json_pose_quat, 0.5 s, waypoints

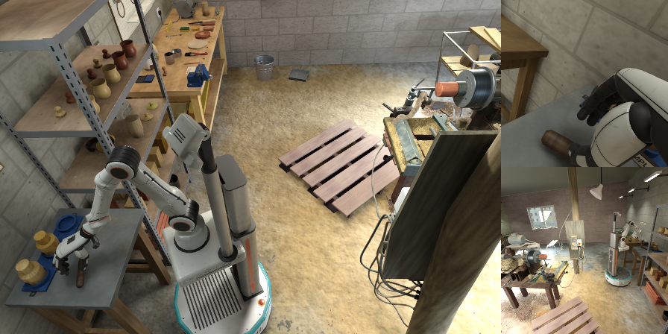R 602 -111 88, 26 19 -95, 97 -8 25, 44, tips 21 34 176, 30 99 178, 6 100 178, -18 100 173, -39 103 155. Base. Camera 72 835 1387, -26 -64 -72, -90 42 -5
{"arm": {"position": [0.602, -0.111, 0.088], "rotation": [0.022, 0.716, 0.679, 0.160], "gripper": 0.044, "thumb": [0.021, 0.034, 0.176], "index": [0.030, 0.099, 0.178], "middle": [0.006, 0.100, 0.178], "ring": [-0.018, 0.100, 0.173], "little": [-0.039, 0.103, 0.155]}, "base": [0.000, 0.000, 0.000]}

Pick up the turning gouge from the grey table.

{"arm": {"position": [0.601, -0.164, 0.064], "rotation": [0.014, 0.727, 0.669, 0.155], "thumb": [0.021, 0.033, 0.176], "little": [-0.039, 0.104, 0.155]}}
